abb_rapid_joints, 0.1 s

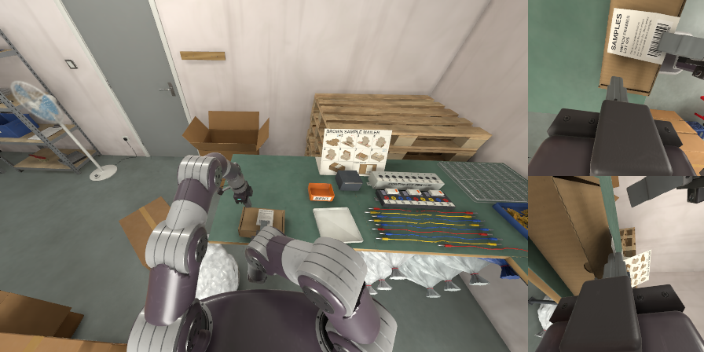R joints -51 37 77 63 58 -79 -93, 451 1 101, 98 -10 -17, 17 0 99, 0. L joints -7 49 10 80 20 42 -103, 534 78 138, -2 -23 -97, -100 9 0, 0. Torso joints 837. Base. Camera 25 1 837, 71 0 -70, 0 -100 0
T_ROB_R: MoveAbsJ [-51.2,37.4,77.2,62.9,57.6,-79.0,-92.8], vmax, fine, tool0;
T_ROB_R: g_MoveTo 0.2;
T_ROB_L: MoveAbsJ [-7.1,49.3,9.7,79.5,20.2,42.3,-103.0], vmax, fine, tool0;
T_ROB_L: g_MoveTo 0.0;
Set_torso [837.4];
Set_base [0.0,0.0,0.0];

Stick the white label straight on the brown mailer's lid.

T_ROB_R: MoveAbsJ [-51.7,39.0,77.1,62.0,57.9,-79.2,-92.4], vmax, fine, tool0;
T_ROB_R: g_MoveTo 0.0;
T_ROB_L: MoveAbsJ [-13.4,51.5,9.1,77.0,17.9,41.5,-95.6], vmax, fine, tool0;
Set_base [0.1,-0.1,0.0];
